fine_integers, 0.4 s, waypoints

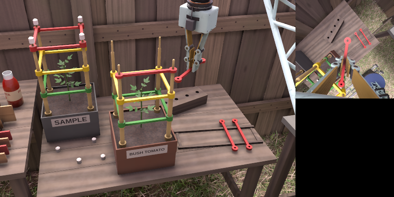R 457 -861 406, 0 -1 -100, -95 31 0, 10. Base. Camera 289 210 1000, 26 -77 -58, -95 -33 1
45676,-86063,40557,18355,-25409,166,1046,0,0,0

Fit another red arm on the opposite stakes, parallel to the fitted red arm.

54388,-81635,52126,12891,-28675,-20,0,-4,-4,-2
